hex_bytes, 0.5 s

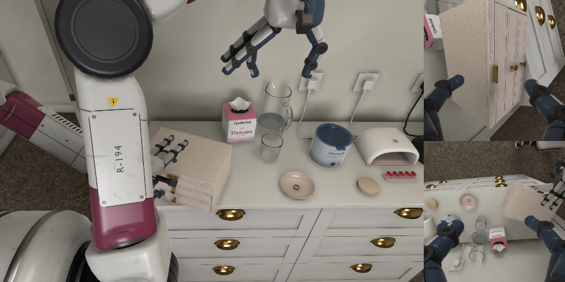R 136 263 487, 0 100 0, -100 0 -3, 80, tips 0 -50 145, 23 103 129, 0 48 147, -23 103 129. L -108 615 520, 37 75 55, -33 66 -68, 80, tips 0 49 145, 23 -102 129, 0 -48 147, -23 -102 129. Camera 808, 2 68 74, 100 -3 0

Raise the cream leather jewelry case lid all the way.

8008008008008008005C680080080080080080080080080080080080082C84098985D8C5A015E1800800800800800800800800800800800800
